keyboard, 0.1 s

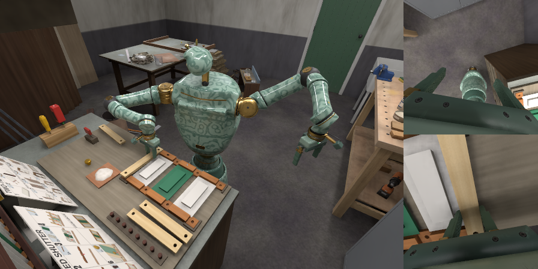R -272 774 827, -3 100 -4, -83 0 56, 39. L 465 609 637, 0 100 0, -91 0 -42, 110. Base. Camera 827, 1 61 80, 100 -1 0

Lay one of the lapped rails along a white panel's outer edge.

R> f2 w1 x9
